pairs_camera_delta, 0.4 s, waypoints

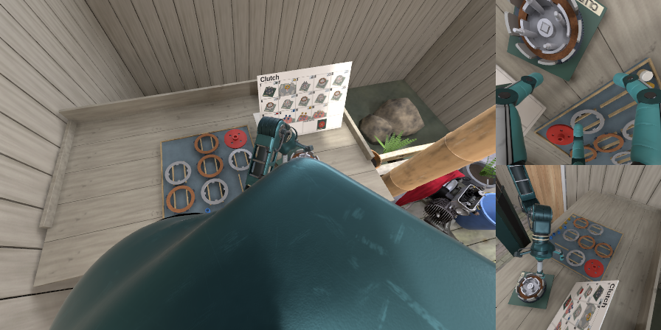R 126 -35 760, 1 45 89, -82 52 -26, 122, tips 0 -70 153, 60 35 152, -60 35 153. Base. Head -53 63. Camera 776, 0 -46 -89

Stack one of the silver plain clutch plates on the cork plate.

position x=-146 y=+15 z=+9 rotation rx=-0.3 ry=-11.0 rz=-20.6 thumb thumb_x=+0 thumb_y=+0 thumb_z=+0 index index_x=+0 index_y=+0 index_z=+0 middle middle_x=+0 middle_y=+0 middle_z=+0 | base forward=+0 left=+0 turn_left=+0.0 | head pan=+0.1 tilt=+0.0
